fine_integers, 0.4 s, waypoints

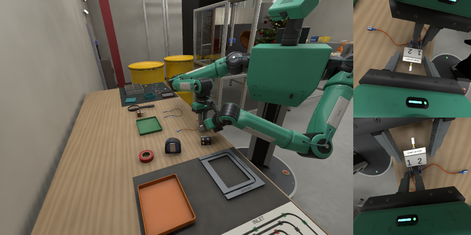R 411 -301 27, 3 4 -100, 87 -50 1, 15. L 450 -263 22, -35 -61 -71, -86 50 -1, 62. Camera 1108 10 479, -72 -50 -48, -55 83 -4
41119,-30149,2670,-27019,-15680,-638,1490,45018,-26316,2237,12066,-21051,5053,6156

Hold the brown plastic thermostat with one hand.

41035,-32107,4731,-27134,-16543,-855,1490,45770,-25343,5605,12209,-20977,5097,6156
